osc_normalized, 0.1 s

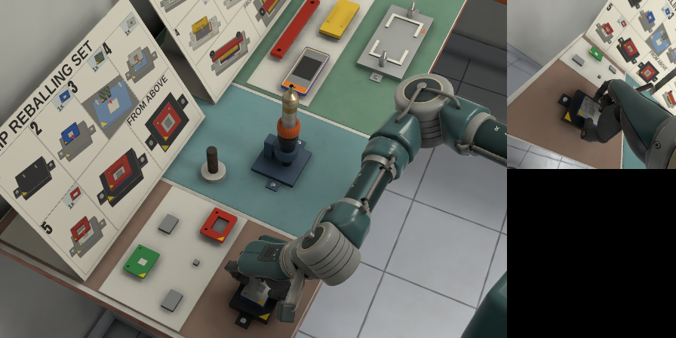R 422 166 800, 1 0 -100, 96 29 1, 22, tips 17 21 106, 17 73 107, 6 43 68, -10 41 60, -22 40 55. Base. Camera 55 549 1900, 41 -41 -82, -71 -70 0

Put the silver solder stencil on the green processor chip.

[0.000, -0.001, -0.012, 0.000, 0.000, 0.000, 0.85, 0.000, 0.000, 0.000, 0.000, 0.000, 0.000, 0.000, 0.000, 0.000, 0.000, 0.000, 0.000, 0.000, 0.000, 0.000, 0.000, 0.000, 0.000]
